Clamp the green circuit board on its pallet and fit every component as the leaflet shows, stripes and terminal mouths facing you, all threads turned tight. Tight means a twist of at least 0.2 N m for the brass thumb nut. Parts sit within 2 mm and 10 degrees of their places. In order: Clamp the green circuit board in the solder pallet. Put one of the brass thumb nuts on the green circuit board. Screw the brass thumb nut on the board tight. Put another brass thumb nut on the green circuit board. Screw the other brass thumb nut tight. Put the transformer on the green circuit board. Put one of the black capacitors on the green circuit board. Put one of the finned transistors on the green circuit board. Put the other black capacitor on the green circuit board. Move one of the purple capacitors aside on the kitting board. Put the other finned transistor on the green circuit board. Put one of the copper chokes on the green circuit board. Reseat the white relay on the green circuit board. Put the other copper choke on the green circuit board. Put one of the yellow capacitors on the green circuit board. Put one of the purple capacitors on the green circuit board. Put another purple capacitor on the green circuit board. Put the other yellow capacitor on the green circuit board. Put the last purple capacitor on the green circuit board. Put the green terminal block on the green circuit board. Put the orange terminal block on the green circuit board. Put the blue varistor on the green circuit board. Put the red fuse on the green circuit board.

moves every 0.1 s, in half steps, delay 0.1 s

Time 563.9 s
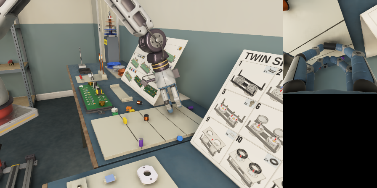C522 R534572410535594496511500599026t518479646i518521646m482506642r482493642e447446402

R500508500t500513496i499483495m500498500r500502500
R500500500t501509497i499486496m500502501r500499501
Ri499486496r500499500
Ri499486496m500501500
Ri499486496
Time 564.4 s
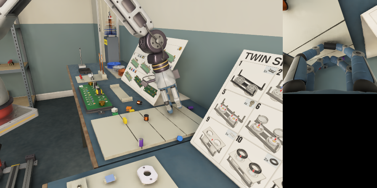C522 R535572410535594496511500599026t519479646i518522647m482508643r482492643e447446402

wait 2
Rt500506498i500491497
Rt500501500i500498500
Rt500499500i500501500
Rm500501500r500499500
Rt500499500i500501500m500502500r500498500
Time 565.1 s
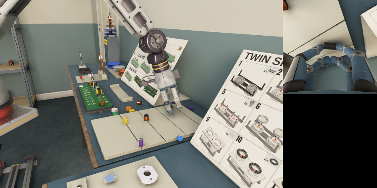C522 R534572410535594496511500599030t519478647i518524647m482508643r482492643e447446402

Rt500499500
Rt500496500i500504500m500505501r500495501
Rt500492500i500506500m500513503r500487503
Rt500492500i500504500m500515503r500485503
Rt500497500i500501499m500512502r500488502
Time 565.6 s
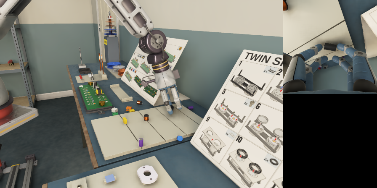C522 R534572410535594496511500599042t519470647i518528647m482519645r482481645e447446402

Rt500501500m500507501r500492501
Rt500503500m500504501r500496501
R500498500
R498490501r500499501
R498482501m500501500
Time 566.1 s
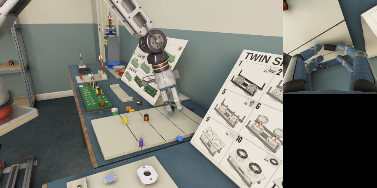C522 R534571410535594496511500599040t519472647i518528646m482527647r482473646e446446402

R500474500
R502472499
R500482500
hold
hold
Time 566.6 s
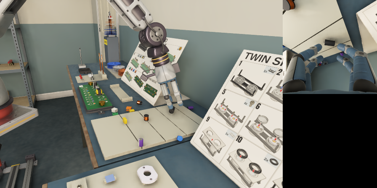C522 R534567410535594496511500599040t519472647i518528646m482527647r482473647e444443401

hold
R498500499499492502500t500502500i500498500m500499500r500501500
R493500498497482505500t500504499i500495499m500494499r500507498
R493498496498472507500t500501500i500499500m500499500r500501500
R490500494498464507500
R490500494499458504500i500501501
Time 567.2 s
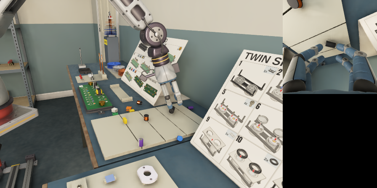C522 R533567409531595501492502600035t519474646i518526646m482525646r482475646e444443399

R490500494499454504500
R490498494501454504500
R490500494502454501500
R490500493502456499500
R490500494503458497500
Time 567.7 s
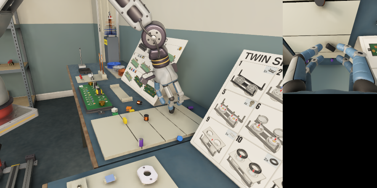C522 R530567408526595514453500588036t519474647i518526647m482526646r482474647e444442395

R490500494503464495500
R491502496503470495500
R493502496503476497500
R493500496501482498500
R496500499501490498500
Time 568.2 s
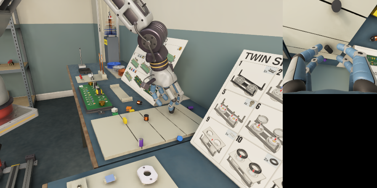C522 R527567407525594523432500573036t519474647i518526647m482526646r482474647e443442391

hold
hold
hold
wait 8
R505496480501502502500t500503500i500497500m500497500r500502500
R509492464501510504500t500504499i500494498m500494499r500506498
